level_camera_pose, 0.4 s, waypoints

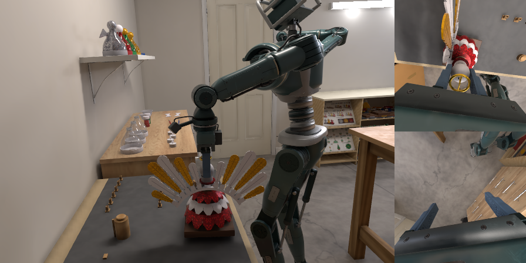R 500 120 1694, 0 100 0, -64 0 -77, 110. L 10 310 721, -1 100 0, 0 0 100, 39. Base. Camera 1306, -1 26 96, 100 5 0
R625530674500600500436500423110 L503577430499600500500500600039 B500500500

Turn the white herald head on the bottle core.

L503576430499600500470500595032
